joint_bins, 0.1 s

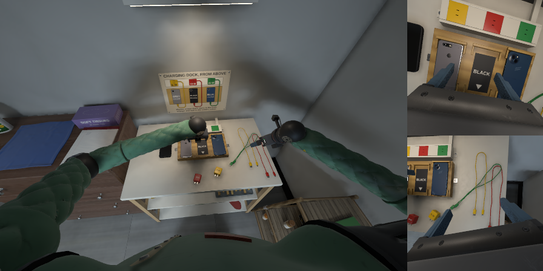R joints -3 63 -15 134 -137 73 32, 567 -363 1000, 45 12 -88, 25 -97 0, 110. L joints 49 25 -76 106 -145 89 73, 696 -33 898, 33 0 -94, -1 -100 0, 92. Torso joints 856. Base. Head -6 50. Camera 138 -12 1611, 63 -7 -77, -10 -99 0

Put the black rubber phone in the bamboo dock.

128 128 128 128 128 128 128 255 127 137 129 133 124 123 126 231 128 128 128 128 128 128
